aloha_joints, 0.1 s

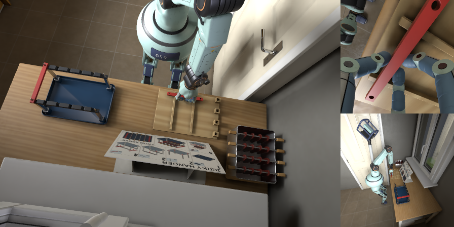R joints -25 38 138 -97 2 121, 269 134 27, -1 0 -100, 100 0 -1, 16, tips 0 -18 146, 11 9 145, -12 9 145. Torso joints 306. Base. Camera 689 14 993, -32 6 -95, -14 99 10
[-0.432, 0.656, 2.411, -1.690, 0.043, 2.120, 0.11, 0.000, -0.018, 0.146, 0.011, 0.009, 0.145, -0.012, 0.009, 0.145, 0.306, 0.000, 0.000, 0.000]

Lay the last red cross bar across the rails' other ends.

[-0.431, 0.655, 2.412, -1.801, 0.044, 2.229, 0.01, 0.000, -0.011, 0.144, 0.010, 0.003, 0.144, -0.010, 0.005, 0.144, 0.306, 0.000, 0.000, 0.000]
